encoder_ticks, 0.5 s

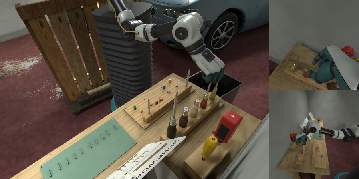R joints 39 19 71 17 -73 17, 634 -379 185, 8 19 -98, 94 -34 1, 9, tips 15 29 124, 16 64 125, 6 43 73, -10 40 66, -21 39 59. Torso joints 432. Base. Camera 654 -923 598, -43 60 -68, 85 51 -9
2497,2264,2860,2237,1223,2247,9,15,29,124,16,64,125,6,43,73,-10,40,66,-21,39,59,432,0,0,2048

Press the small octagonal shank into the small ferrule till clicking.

2492,2263,2838,2240,1244,2242,9,15,29,124,15,65,125,5,44,75,-10,40,66,-21,39,59,431,0,0,2048
